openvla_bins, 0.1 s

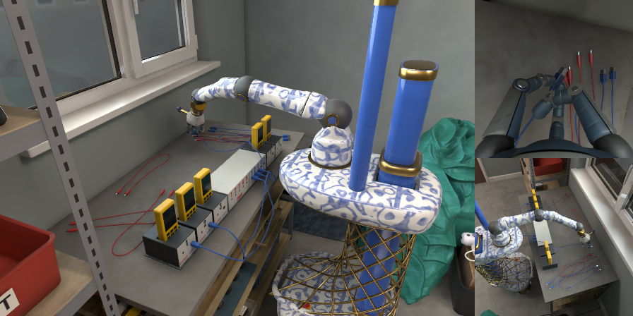R -227 -132 1697, -23 58 78, 77 -39 51, 12, tips 0 -5 143, -18 -10 95, -5 16 146. Base. Camera 1501, -4 -88 -47

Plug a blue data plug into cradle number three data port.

128 128 128 128 128 128 23 128 128 128 128 128 128 128 128 128 125 132 128
